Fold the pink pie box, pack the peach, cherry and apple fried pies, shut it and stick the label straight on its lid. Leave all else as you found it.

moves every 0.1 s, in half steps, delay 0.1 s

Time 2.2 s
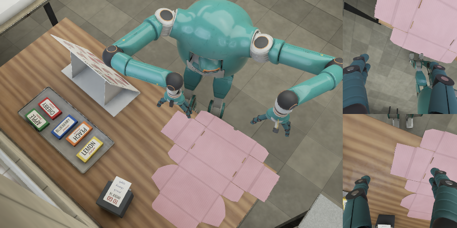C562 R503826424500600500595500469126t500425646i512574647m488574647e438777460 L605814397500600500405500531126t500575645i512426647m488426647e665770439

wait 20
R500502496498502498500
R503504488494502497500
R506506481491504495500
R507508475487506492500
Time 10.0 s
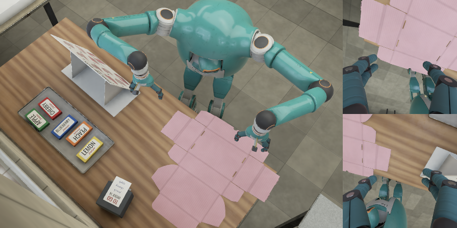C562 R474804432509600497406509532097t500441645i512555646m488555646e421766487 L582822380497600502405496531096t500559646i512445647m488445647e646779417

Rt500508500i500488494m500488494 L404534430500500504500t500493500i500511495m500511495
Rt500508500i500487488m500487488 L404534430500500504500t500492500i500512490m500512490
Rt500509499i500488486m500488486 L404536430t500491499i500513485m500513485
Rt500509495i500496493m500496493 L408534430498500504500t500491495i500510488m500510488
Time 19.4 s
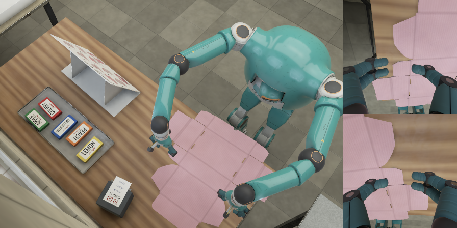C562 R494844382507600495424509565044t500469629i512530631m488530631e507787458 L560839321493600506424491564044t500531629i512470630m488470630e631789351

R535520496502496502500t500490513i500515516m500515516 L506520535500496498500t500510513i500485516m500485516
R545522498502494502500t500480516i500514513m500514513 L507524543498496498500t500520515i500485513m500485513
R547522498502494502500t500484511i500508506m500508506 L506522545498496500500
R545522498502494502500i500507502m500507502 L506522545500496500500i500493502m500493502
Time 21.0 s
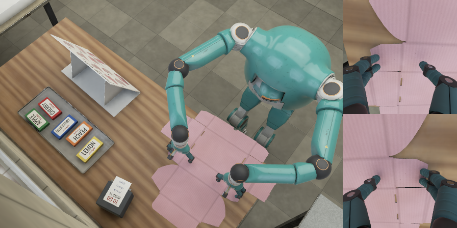C562 R512861381504600497419505558086t500448645i512551646m488551646e507795457 L563858344496600503419495559086t500552645i512449647m488449647e640799347

R498506500
R494506497i500500501m500500501 L495500495
R491506495500502498500 L489500489500502500500
R483506490500504498500 L482500482500504500500
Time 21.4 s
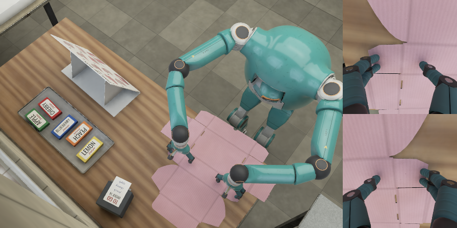C562 R512861381504600497419505559086t500448645i512551646m488551646e508795457 L563860343496600503419495559086t500552645i512449647m488449647e639800347

R480506485498504500500 L475500477500504500500
R478506483498504500500 L473500474500504500500
R478506481498504498500 L473500472498506500500
R480506483498504498500 L475500473
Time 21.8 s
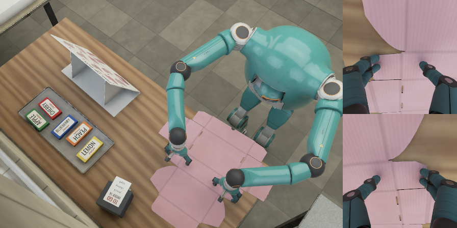C562 R509861378503600497421504561086t500448645i512551647m488551647e510795454 L558860339496600504421495561086t500552645i512449647m488449647e634800350

R482506486498504500500 L477500477500504500500
R483506488500504500500m500499500 L482500482500504500500
R489506491 L488500486
R493506495498500498500 L493500493
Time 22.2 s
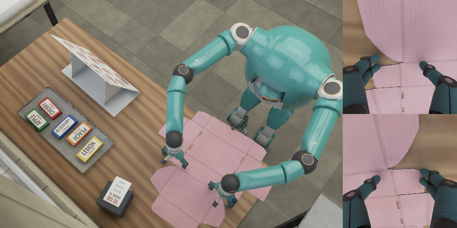C562 R505861375503600497423504564086t500448645i512551647m488551647e512796450 L554860334497600504423495564086t500552645i512449647m488449647e627799353

hold
hold
hold
hold
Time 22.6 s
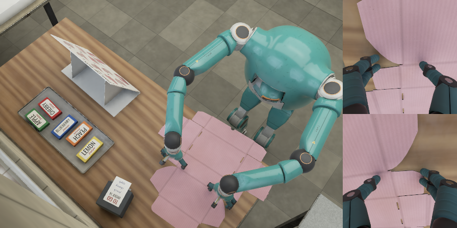C562 R504861374504600497424505564086t500448645i512551647m488551646e513796449 L553860333496600503423495564086t500552645i512449647m488449647e626799353

hold
R506498501498494500500 L510496515500494500500
R514490504498488500500 L522492531500488500500
R521486511498486498500 L532490538500488502500
R524486517498488498500 L533492540502490500500
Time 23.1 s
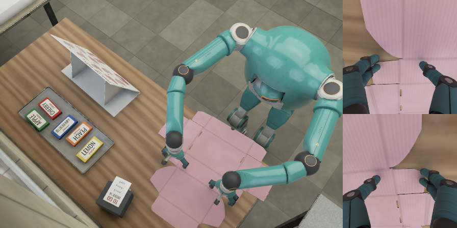C562 R506860375504600497420505560086t500448645i512551647m488551647e512796450 L556859337496600503420495560086t500552645i512449647m488449647e630799351

R521498523 L528502536502494500500
R517512522 L519512529
R510522515 L510522515
R503524506 L503524506
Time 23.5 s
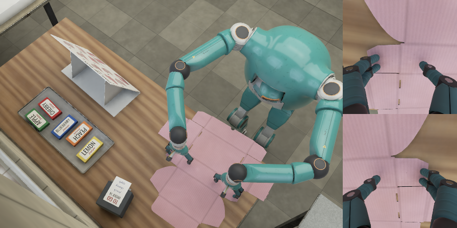C562 R511860379504600497418506557086t500448645i512551647m488551647e509795455 L561860344495600503418495557086t500552645i512449647m488449647e638799348

R502520500m500501500 L500520502
hold
Ri500499500 L500518500m500501501
Li500501501
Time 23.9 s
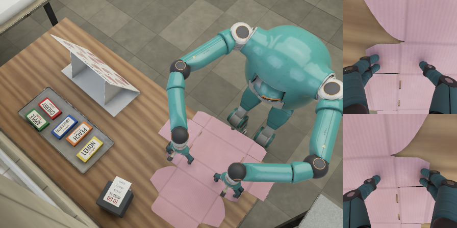C562 R511861379503600497418504557087t500448645i512552646m488552646e509795455 L561860345496600502418496557086t500552645i512448646m488448646e638800348

R498516502i500498500 L498518498t500501500
R493516495500504496500 L491516489504502502500i500502501m500502501
R485516488499508496500m500500501 L485516478504506502500
R480516481499508496500 L477516471504508502500
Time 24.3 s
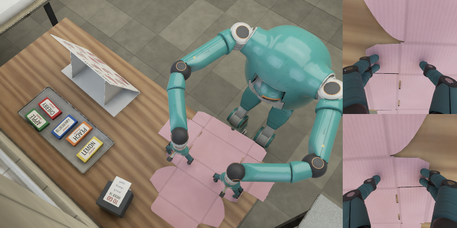C562 R510861379503600498419503558086t500448645i512552646m488551646e509796454 L560860344497600502418497558087t500552645i512448646m488448646e636800349

R478516479499508496500 L475518471504508502500m500502501
R478516479498508498500i500499501 L475516471501508504500i500502501
R480516481496508498500 L477516471501508504500
R486516486i500499501 L477516471504508502500m500502501
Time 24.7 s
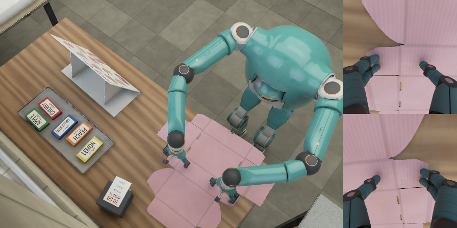C562 R507861375502600498423503564086t500448645i512551646m488551646e512796450 L556860338497600502421497562086t500552645i512449646m488449646e631800351

L477516473504508502500i500502501
Ri500499501m500499501 L484516482
R496516498
hold
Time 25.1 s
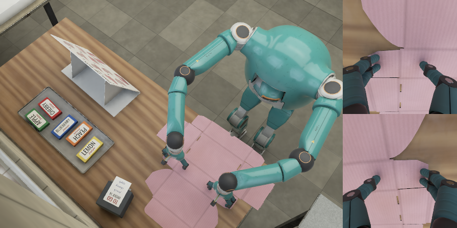C562 R506861374502600497424503565086t500448645i512551646m488552646e513796449 L553860335498600502423497564086t500552645i512449647m488449647e625800354

hold
R497502494499494496500t500508498i500491498m500491499 L501502494t500492499i500509499m500509499
R497488490500488498500t500512493i500488493m500488494 L507490493502500502500t500488494i500512494m500512494
R497480492498488498500i500488491m500488492 L511482493i500512492m500512492
R494480503t500507493i500487486m500486485 L517480494t500493493i500513485m500513485
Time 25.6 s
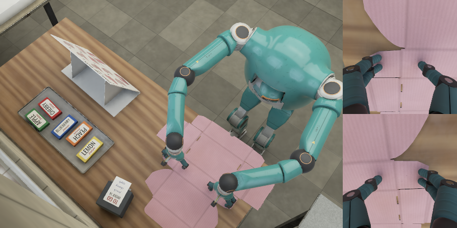C562 R506860373503600498422503562072t500455643i512544644m488544645e514796448 L553860334498600502423497564072t500546644i512456645m488456645e627799353

R486492514t500508491i500495493m500490489 L521490491502498502500t500493492i500509489m500509489
R482504518498500498500t500509491i500496493m500496493 L524504487t500491490i500503493m500503493
R481510520t500506495i500501500m500502501 L524508485504498502500t500493494i500498500m500498500
R481508522498502498500t500502503i500496498m500498499 L524508485t500496502i500501500m500501500
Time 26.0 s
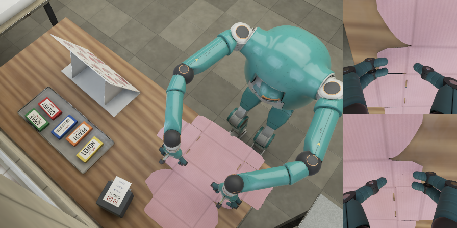C562 R503858375504600497420505560048t500466633i512533633m488531631e512795450 L558857332496600503423495563048t500535634i512469632m488469631e632798350

R481506522499502496500t500494505i500497499m500498499 L526508485502498502500t500506505i500502499m500502499
R479508522499502496500t500498498 L526508485502498502500t500501499
R481510520t500501496i500499499m500499499 L524508487t500497497i500503499m500502499
R482510518498502500500t500509494i500495498m500495498 L522512489502498502500t500488492i500508497m500507497
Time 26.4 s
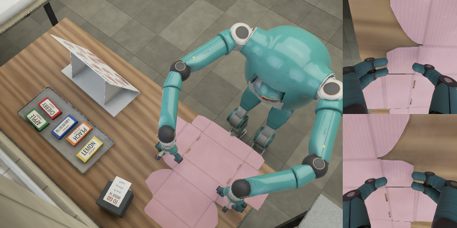C562 R499859379506600496421507561048t500465634i512530631m488530631e509796455 L563859329494600504422493562048t500535635i512470631m488470631e638799348

R488516513t500502498i500500499m500501500 L513516492t500499498i500501499m500501499
R493522507500500498500t500501500i500498500m500498500 L507522495502500500500t500496497i500503499m500503499
R498526502t500498500i500502501m500502501 L502526498t500505500i500496501m500496501
R500526500t500499500i500502501 L502526500t500503500
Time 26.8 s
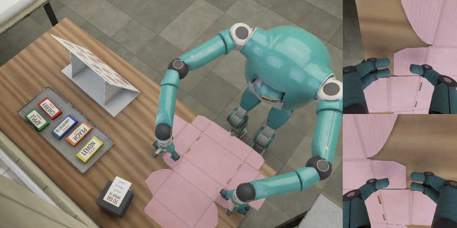C562 R496862382507600495421509561041t500470629i512528630m488529630e507797458 L566862327493600505422491561038t500528629i512473629m488473629e641801347

R500518500 L502516500m500497501
Rm500501500 L500506500
hold
Rm500501500
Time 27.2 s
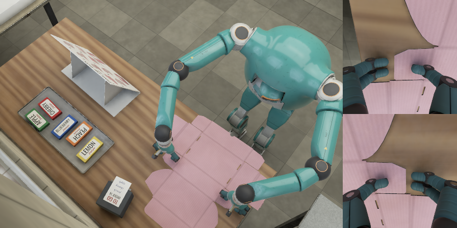C562 R496866382507600495421509561043t500469629i512529630m488529630e507799458 L566865327493600505422491561043t500531629i512471630m488471630e641802347

L498504502i500499501m500499501
R509504493 L491504507
R516506486i500502501m500502501 L484506514i500499501
R520506482 L480508518i500499501
R520508484 L480508518
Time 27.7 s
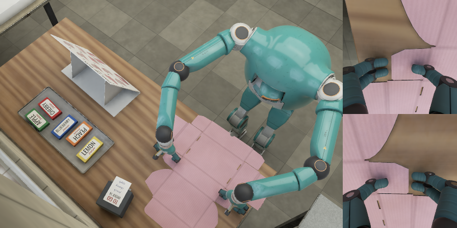C562 R497866381507600495421508561044t500469629i512530630m488530630e508799457 L565865328493600505421492561044t500531629i512470630m488470630e639802348

R513508490 L487508510m500500501
R511506491498500498500 L491508509502500502500
R509496493493500491500i500497500m500497500 L491496507507500509500i500503501m500503501
R509484493488500484500i500496500m500495500 L491484507514502516500i500504501m500504501
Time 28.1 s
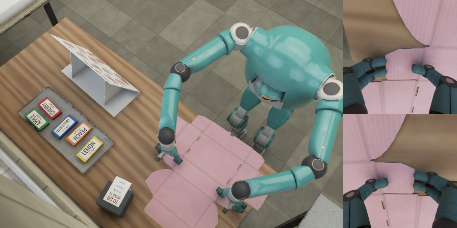C562 R499865379506600495422508562048t500469629i512534631m488534631e509799455 L563865330494600504421492561048t500531629i512467631m488467631e638802348

R507474495484500480500i500494500 L493474507516502520500i500506500m500506500
R509464493481500477500i500493499m500493499 L491464507517500522500i500507499m500507499
R516452488475498471500i500492499m500492499 L484454512525500529500i500509498m500509498
R525446481468498462500i500491498m500491498 L477446519532500538500
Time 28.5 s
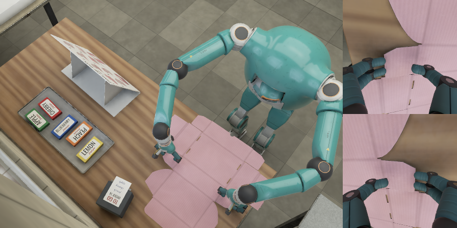C562 R500861379518597486424523561049t500469629i512535632m488535632e506799460 L562860330482597514423477560049t500531629i512465633m488465632e643802346

R536448470463500455500i500490498m500489498 L466446530535502545500i500511497m500511497
R547456462462498453500i500488497m500488497 L455456539538502547500i500512497m500513497
R556476455463498455500i500489499m500489499 L446478546539502545500i500511498
R554500456470500462500 L446502544532500536500i500504501
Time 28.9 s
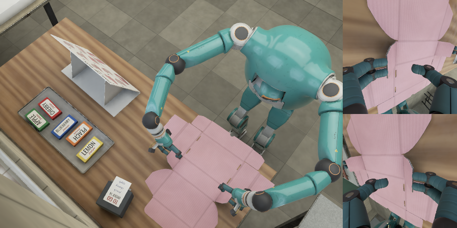C562 R505847375544582464435557551041t500469629i512527628m488527628e503801466 L557846334455582534435443551041t500531629i512473628m488473628e651805345

R552516458492500487500i500502504m500502504 L448518542511500511500i500498503m500498503
R547516460510500513500i500503502m500503502 L451516538487500488500i500495502m500498502
R547530462521498529500i500504502m500505502 L455530539477500473500i500494502m500497502
R540544467524500531500i500505502m500506501 L460544533474500469500i500494501m500496502
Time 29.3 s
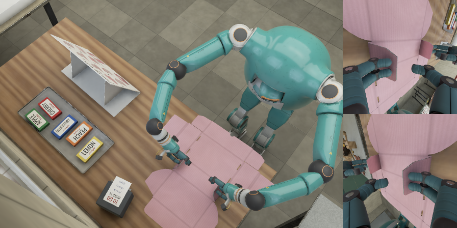C562 R516848366552575459441566546038t500469629i512524630m488524630e506806462 L546848343448575541441434546038t500531629i512476629m488476629e646810347

R530554473524500531500i500505501 L469554524474500469500m500495502
R520554482523500529500i500504501 L478554515477500473500m500495501
R511536491514500518500i500504501 L489536507486500484500m500495501
R506506497505500507500 L496506503495500493500
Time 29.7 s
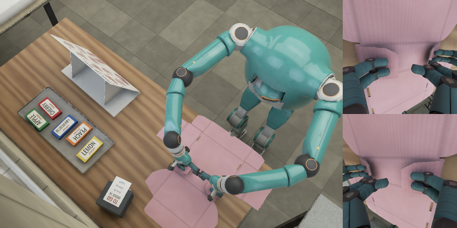C562 R522860361533591474429542556041t500471629i512528631m488529631e513803451 L540859348467591526429458556041t500529629i512470630m488473631e631806352

R497472506503500504500t500496501i500503500 L508472497497500496500m500496501
R482444518507500507500t500495501i500503500 L520444484493500493500t500504501m500496500
R459442535509500509500 L543442465491500489500t500503501
R443460549509500511500t500499500i500500499 L560462455492500487500t500501500m500500499
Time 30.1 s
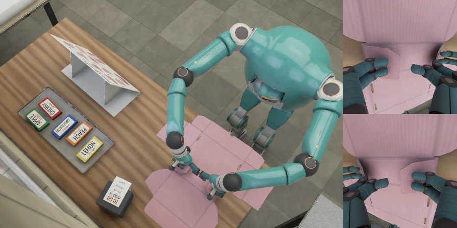C562 R520855363528593478427536558044t500469629i512531631m488530631e512799450 L542854346471593522427464558044t500531629i512470630m488469631e631802351

R444482558511500511500t500501500i500499500e473470537 L567482460492500487500m500502499
R462492564510498513500 L569492476492500487500m500502500
R501490575509500511500i500499500 L575490515491500489500
R538484585507500507500 L576484556493500491500
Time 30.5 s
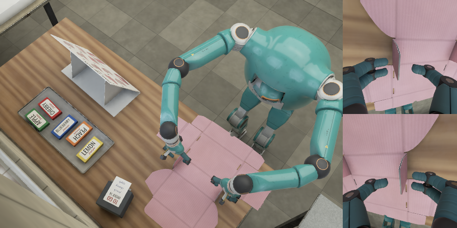C562 R510850375519597484424525560045t500468629i512531631m488530631e506792458 L556849338480597515424475560045t500532629i512470630m488469630e640797347

R552492597507500507500 L584492573495500493500e579480482
R551506605507500505500 L594506574497500494500
R549520611507500505500 L600520571497500494500
R546526613505500505500 L600526569497500492500
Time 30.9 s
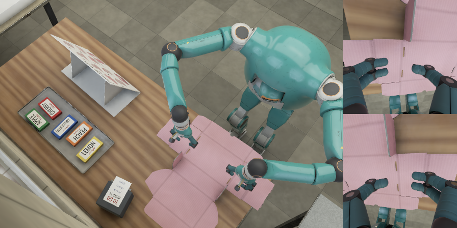C562 R518848396513598489423517561044t500469629i512531631m488530631e499788476 L574848352485598510422483561045t500532629i512470630m488470631e657793343

R545532610505500505500 L598530569499500492500
R541534604505500505500 L593534566499500494500
R540544586506500503500 L577546558499500494500
R535554559506500503500e499510522 L551554547499500494500
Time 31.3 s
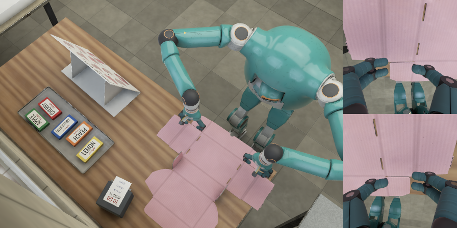C562 R528856422508599492422511562044t500469629i512531631m488530631e495788496 L598856368491599506421489561045t500532629i512470630m488470631e675794343

R524554533 L527552530
R511542511502498500500 L510542513500502498500
R502526502 L503526504
R500510500 L500508502500500500500
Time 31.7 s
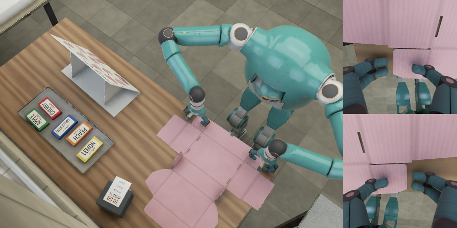C562 R532866428507600494422509562044t500469629i512531631m488530631e495790497 L603865373493600505421491561045t500532629i512470630m488470631e676798343

hold
L498506502i500499501
hold
R507506495i500501502m500502502 L493506505i500499502
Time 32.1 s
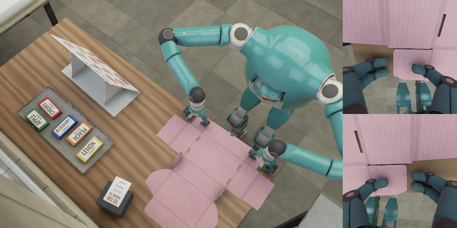C562 R532866429506600495422508561044t500469629i512530630m488529629e495791496 L603866373493600505421492561044t500532629i512470630m488470630e676798343

R517506490 L486506512m500499502
R524508485 L482508516
R526510483500502498500 L480508516
R520510488i500500502m500500502 L484510512502502502500i500500502m500500502
